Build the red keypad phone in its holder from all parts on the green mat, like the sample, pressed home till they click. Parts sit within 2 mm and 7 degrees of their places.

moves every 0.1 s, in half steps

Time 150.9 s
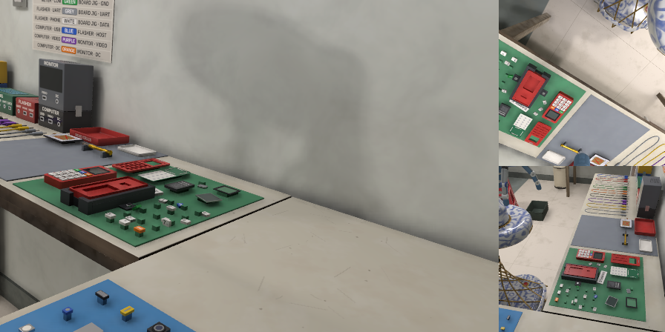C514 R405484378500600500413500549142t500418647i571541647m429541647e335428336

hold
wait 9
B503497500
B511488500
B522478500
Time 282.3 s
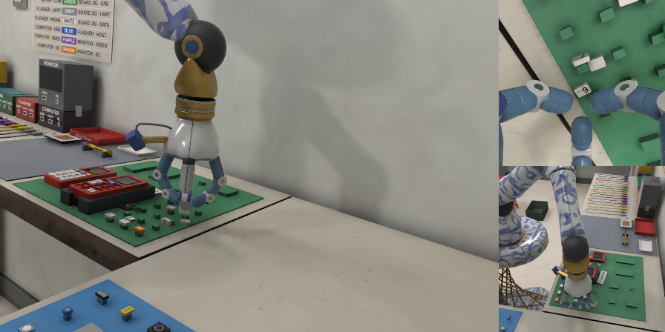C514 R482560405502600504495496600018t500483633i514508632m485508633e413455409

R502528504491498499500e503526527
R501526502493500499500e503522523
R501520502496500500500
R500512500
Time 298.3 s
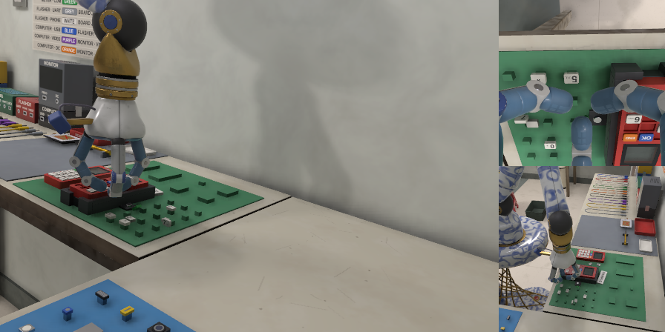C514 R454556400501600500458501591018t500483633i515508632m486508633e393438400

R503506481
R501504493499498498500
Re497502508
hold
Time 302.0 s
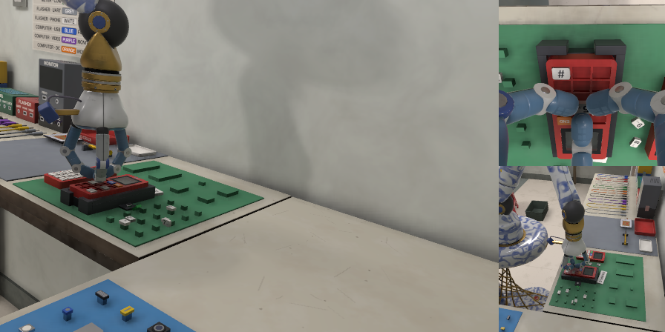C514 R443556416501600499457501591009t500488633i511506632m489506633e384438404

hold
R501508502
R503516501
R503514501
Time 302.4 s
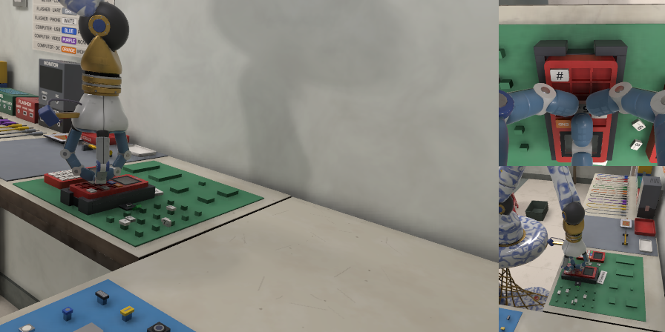C514 R443558416501600499457501590009t500488633i511506632m489506633e385439405

R500510500
R500508500
Rt500507495i490495493m510494492
Rt500502499i496498498m504498498
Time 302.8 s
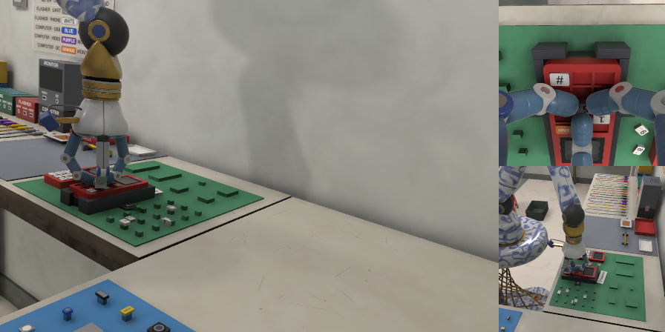C514 R443559416501600500457501590009t500488632i511506632m489506633e385439406

Rt500499500i500501500m499500500
Ri501501500m499501500
Rt500498500i502501500m498501500
R500502500
hold
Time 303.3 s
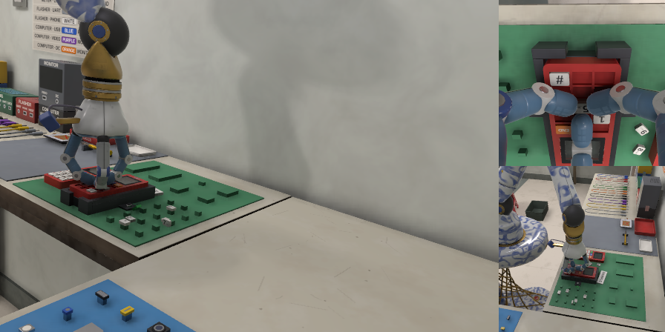C514 R443559416501600500457501590011t500487632i512507632m488507633e385439406

R500498500
R500496500t500501501i499500501m503498500
R500494500t500504501i496498501m505497500
R500494500t500505500
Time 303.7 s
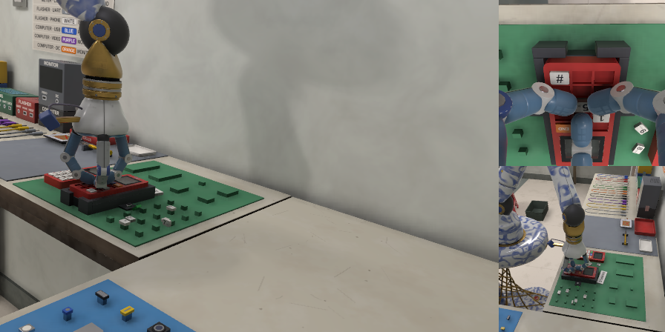C514 R443559416501600500457501590009t500488633i512507633m490506633e385439406

Rt500505500i496498500m505497500
Rt500505500i495497500m505497500
R500502500t500505500
Ri495497500m503498499
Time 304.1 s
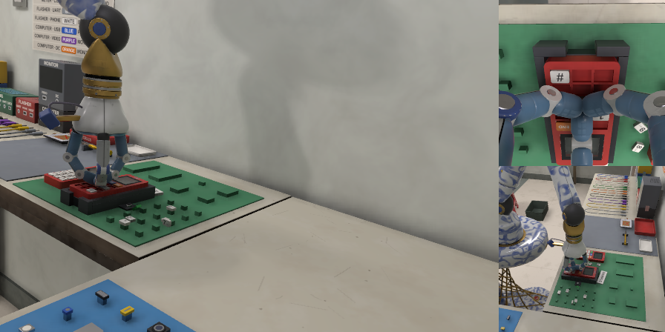C514 R443558416501600500457501590000t500493634i508504634m494504634e385439405

R500506500t500503498i496498497m505497497
R500510500t500504497i496498496m506497496
R500512500
R499512498t500507496i491495494m510494493
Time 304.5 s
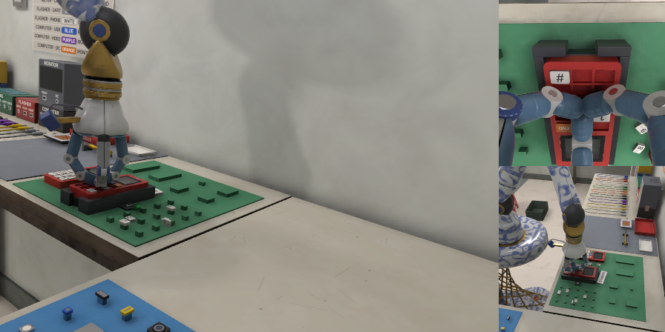C514 R443559416501600500457501591000t500493633i508504633m494504633e385439406

R497510499t500510493i487493490m514492489
Ri486492489m515491488
R497510499t500510493
Rm514491489
hold
R497500499
R498490496i488493491m514492490
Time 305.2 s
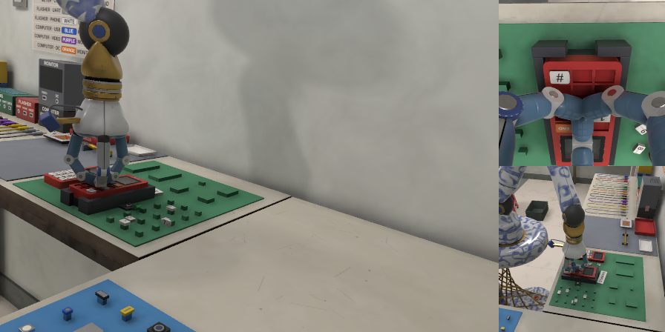C514 R443559416501600500457501590000t500494632i506504632m495503632e385439406

R506484489t500505496i492496494m508495493
R517482478t500496499i501501498m498500497
R530486463t500490500i508505500m491504499
R539492449t500490501i508505501m491505500e525502493
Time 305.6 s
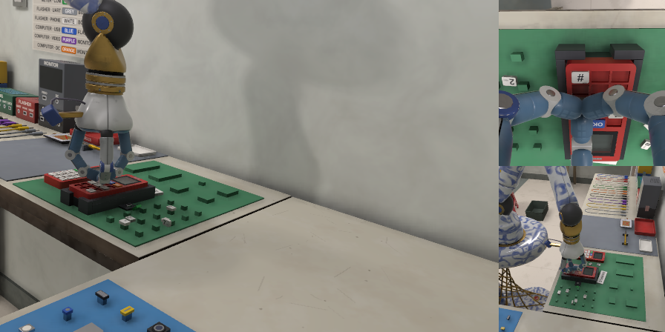C514 R446556412501600500457501590002t500490631i508505631m492504631e387438403

R549498436
R553500431
R549502438t500499500
R538504451
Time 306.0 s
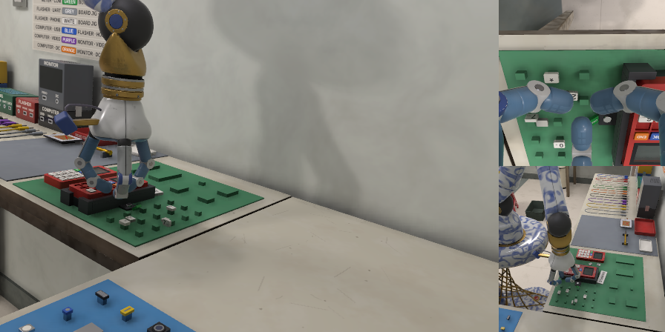C514 R457556398501600500457501590017t500483633i514508633m485508633e395439401

R523508466
R516506480
R507504491
hold
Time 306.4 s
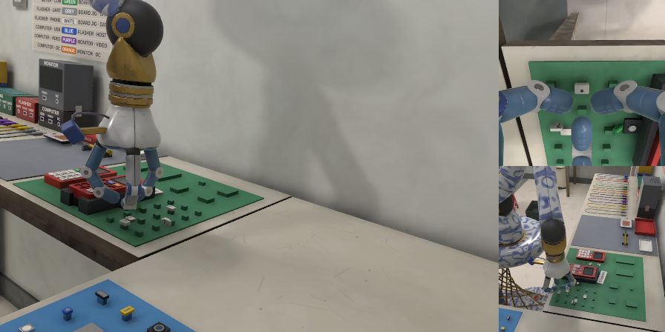C514 R461557393501600499457501590018t500483633i514508633m485508633e400441400

hold
hold
R500512500
R502526499
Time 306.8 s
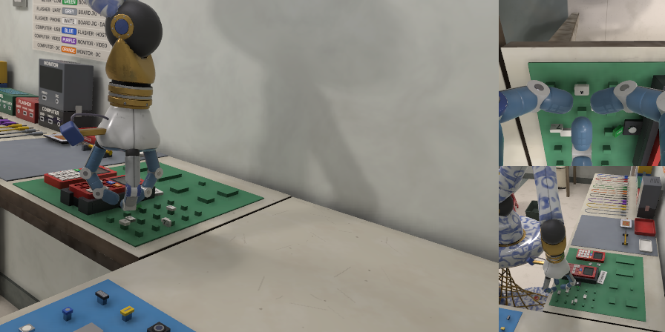C514 R461558393501600499457501590018t500483633i514508633m485508633e400441400

R502530499
R500528500e514514512
R500520500e509512511
R501512502
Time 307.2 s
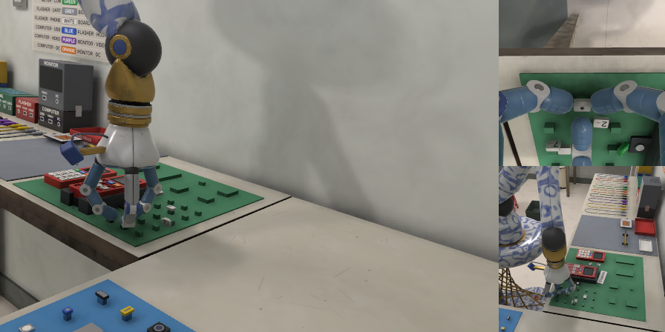C514 R461564393501600499457501590018t500483633i514508633m485508633e403444403

hold
hold
Rt500503500i498498500m502499500
Rt500505500i496497500m504498500
Rt500505500i496497500
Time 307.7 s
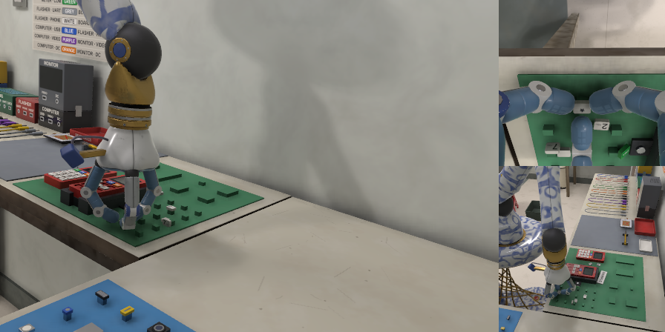C514 R461565393501600499457501590014t500486633i513507633m487508633e404444403

Rt500504500i496498500m504498500
Rt500502499i496498498m503498498
Rt500503497i494497496m505497496
R500502500t500505496i493496494m507496495
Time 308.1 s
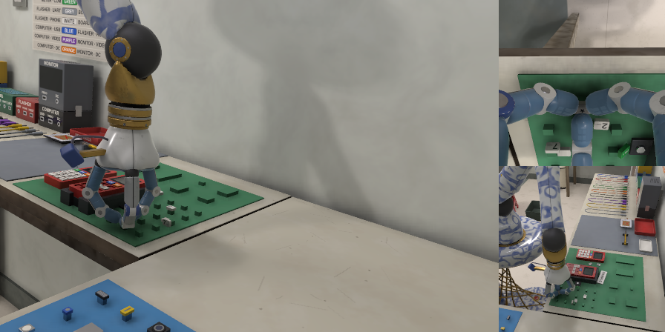C514 R461564393501600499457501590009t500488633i511506633m489506633e404444403

Rt500506496i492496494
Ri491495494m508496495
Rt500507496m509495494
Ri490494493
R500500500t500508495i489494492m510494493
R494494502
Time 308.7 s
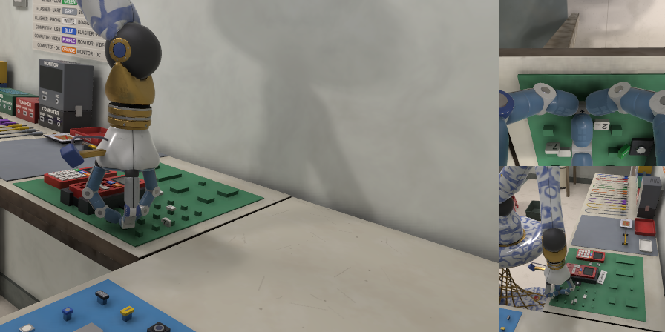C514 R461565393501600499457501590009t500488633i511506633m489506633e404444403

R488488507t500509494i488493491m511494492
R477482518t500507496i490494493m509495494
R464478528t500507495
R448474542
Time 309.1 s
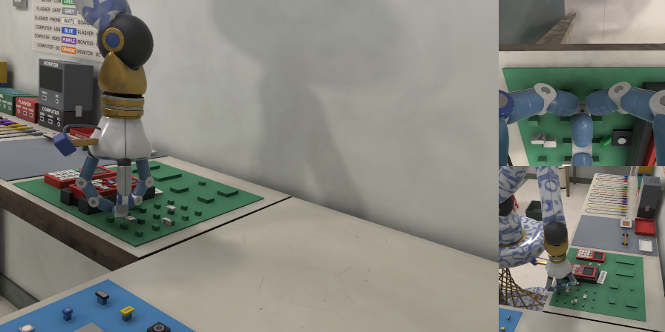C514 R456561397502600499457501590009t500488633i511506633m489507633e398441402

R439472550
R433474552e435478495
R435480552t500508494i488493491m511494492
R445488543t500509494i487493490m512493491
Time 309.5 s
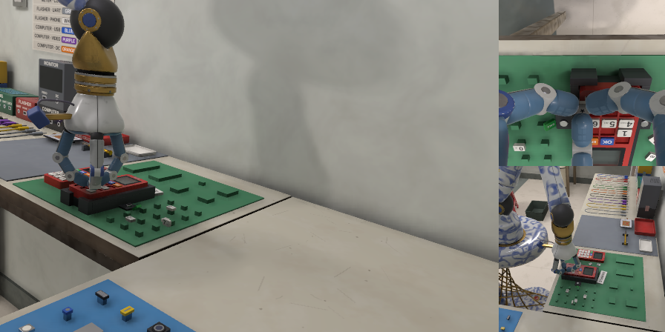C514 R442556407502600499457501590009t500488633i511506633m489507633e384436400

R456496534
R473504523t500508494i488493491m510494492
R484508513t500507496i490494493m509495494
hold
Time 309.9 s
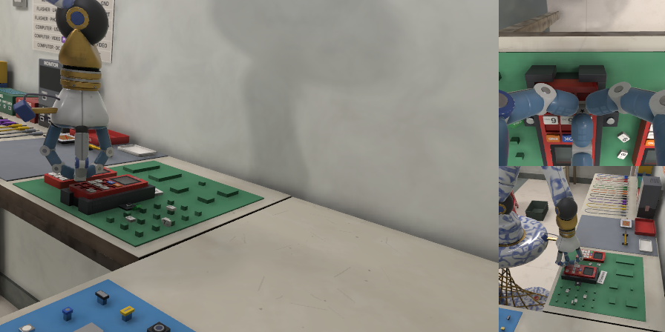C514 R436556413502600499457501590009t500488633i511506633m489507633e380435400

hold
Rm508495494
Rt500506495i491495493
Rt500506496m507496495
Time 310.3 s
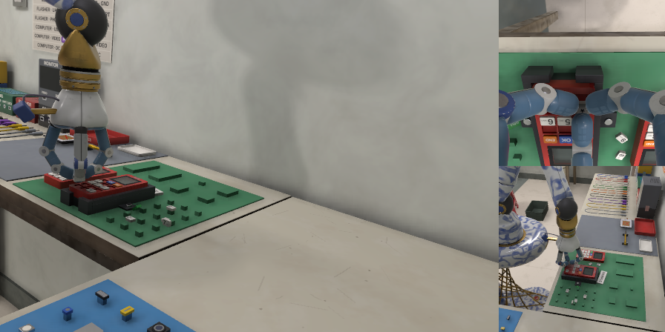C514 R435556413501600500457501590009t500488633i511506633m489507633e380435400

R500506500i492495494
R502510499
R502510499t500505496
R500508500
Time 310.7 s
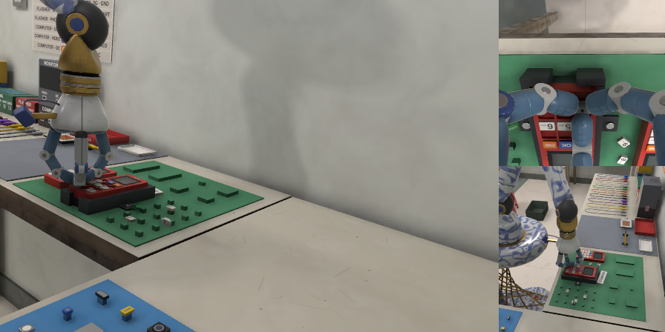C514 R436558413501600499457501590009t500488633i511506633m489507633e381436401

R500508500
Rt500504497i494496495m505497496
Rt500501499i498499499m502499499
R500500500t500499500i501500500m499500500
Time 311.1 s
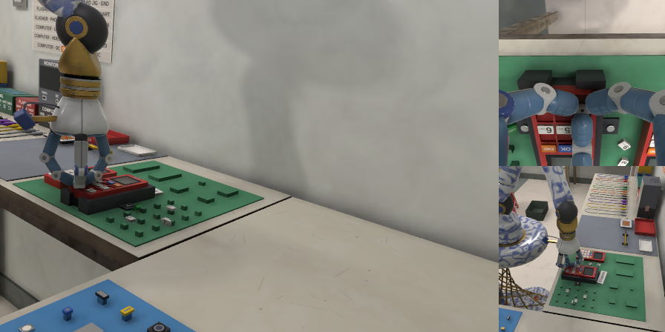C514 R436559413501600500457501590009t500488633i511506633m489506633e382436401

Ri501501500m499501500
Rt500498500i502502500m498502500
Rt500498500m499501500
Ri501501500
R500496500
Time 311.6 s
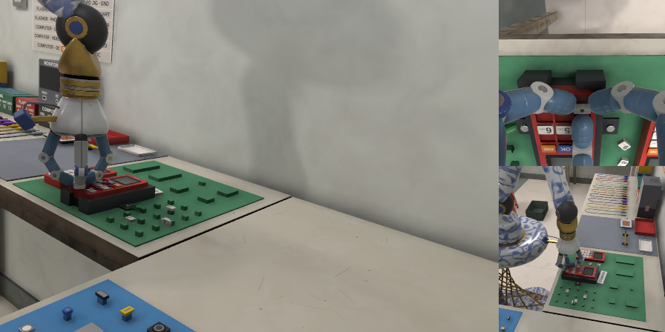C514 R436559413501600500457501590013t500486633i513508633m488508633e382436402

R500494500t500504500i497498500m502498500
R500494500t500506500i495497500m504497500
R501494502m504497500
Rt500505499i495497499m505497499
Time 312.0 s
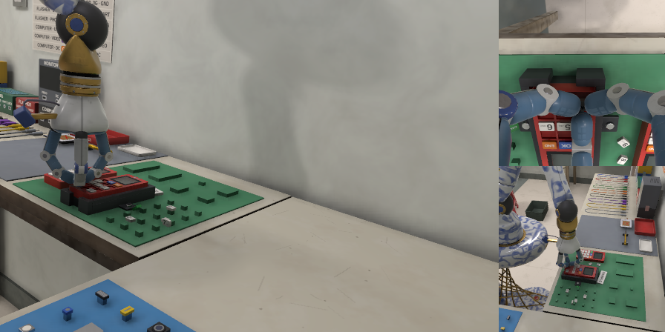C514 R436558413501600500457501590005t500491633i509505634m490505633e381436401

R500500500t500505499i495497499m505497499
Ri495497500m505497500
R500502500t500502499i497498498m502499499
R500506500t500503498i496497497m504498497
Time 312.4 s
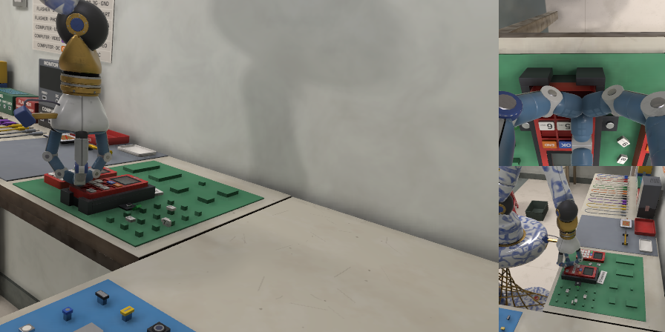C514 R436558413501600500457501590000t500493634i507504635m493504634e381436401

R500508500t500504497i495497496
R500508500t500504498m504497497
R500510500t500507496i491495494m509495494
Rt500510493i487492489m513492490
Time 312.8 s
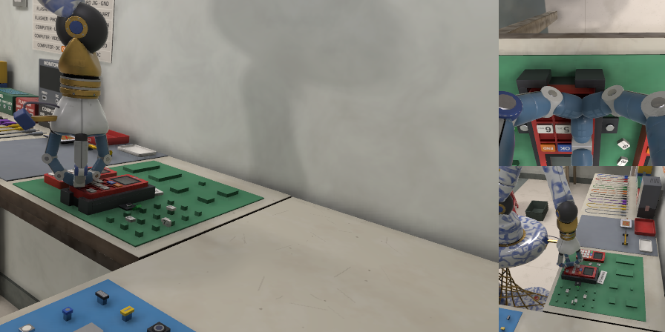C514 R436559413501600500457501591000t500493633i506504633m493504633e382436402

Rt500511493i486492489m514492489
hold
hold
R500496500
R502488499
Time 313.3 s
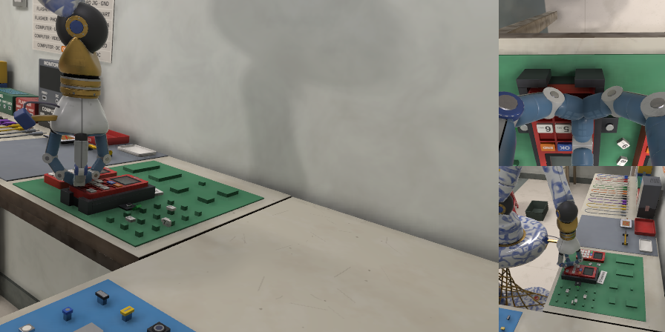C514 R436559413501600500457501590000t500495632i506504633m494504633e382436401

R513482499t500504496i492495493m508495493
R526484500t500495498i502500497m498500497
R546490500t500489501i508504500m492504500e517514519
R564494501t500490501i509505500m492505500
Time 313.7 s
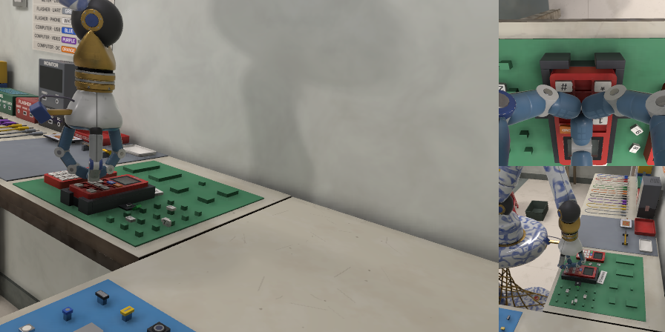C514 R443556413501600499457501590007t500488632i509505632m490505631e383437402

R583496501m493504502
R596498500
R598500500t500499500
R589502499
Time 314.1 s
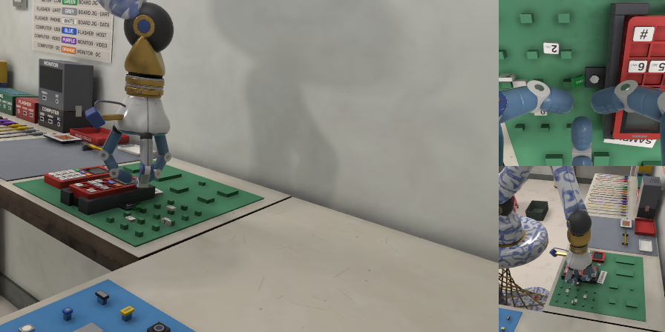C514 R463555413501600499457501590018t500483633i515509632m485508633e395444408

R575504498
R561506500e539530516
R539506501
R524506501
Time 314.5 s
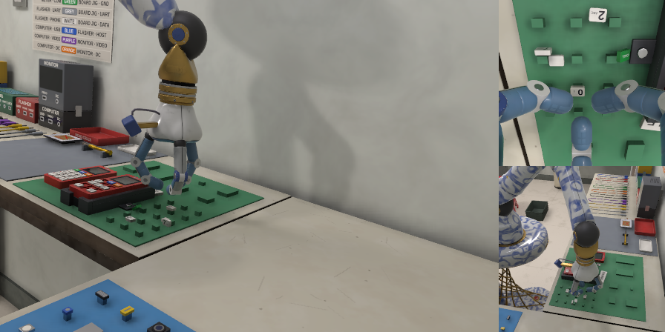C514 R474557413501600499457501590018t500483633i515509632m485508633e404450411

R511504500
hold
hold
hold
R500512500
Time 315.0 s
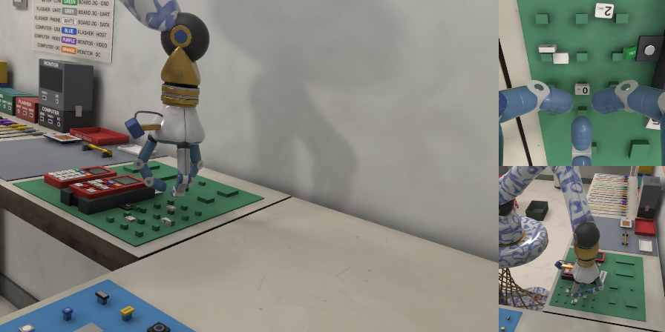C514 R475557413501600499457501590018t500483633i515509632m485508633e405451412

R500524500
R502530499
R502528499
R500520500
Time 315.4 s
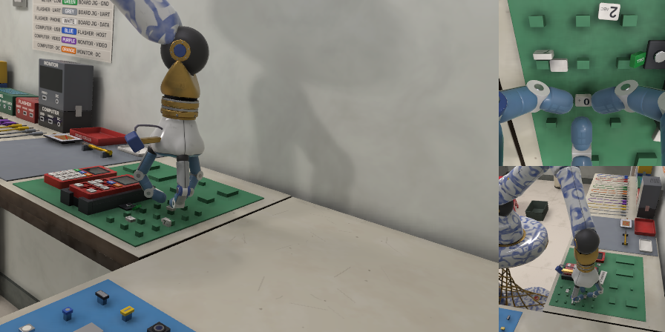C514 R475563413501600499457501590018t500483633i515509632m485508633e408454413

R500512500
hold
hold
Rt500503500i498499500m503499500
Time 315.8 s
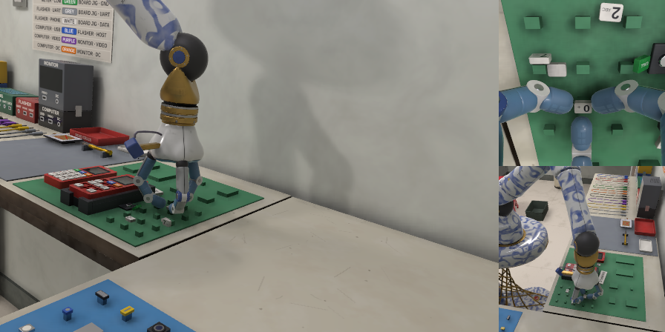C514 R475564413501600499457501590018t500483633i515509632m485508633e408454413

Rt500505500i496498500m505498500
Rt500505500m505497500
Rt500504500i496497500
Rt500501499i498499499m502498498
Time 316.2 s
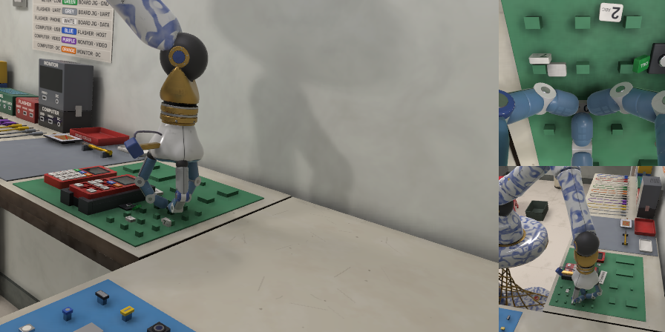C514 R475564413501600499457501590009t500488633i512507633m489506633e408454413

Rt500504497i494496496m506496495
Rt500507495i490494492m510494492
Ri491495493m509495493
hold
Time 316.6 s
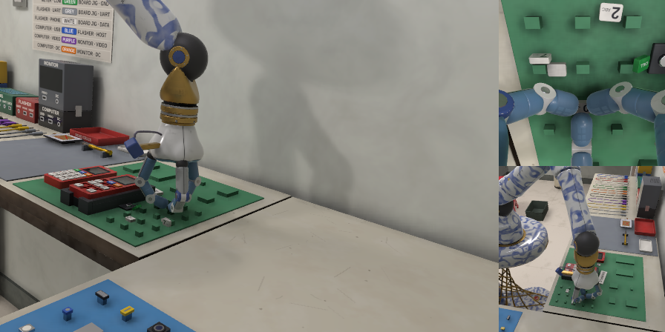C514 R475564413501600499457501590009t500488633i512507633m489506633e408454413

Rt500506495
hold
hold
R496494500
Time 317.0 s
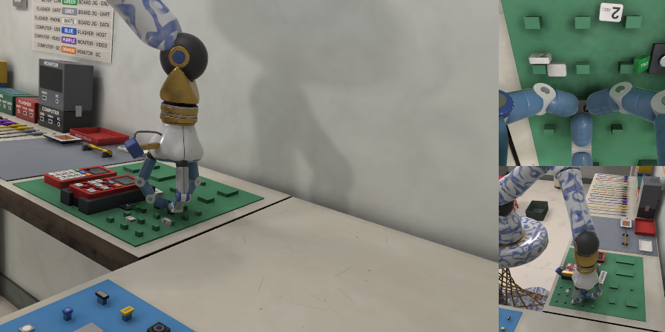C514 R475564413501600499457501590009t500488632i512507633m489506633e408454413

R488488498
R475484498
R462482497
R446478495
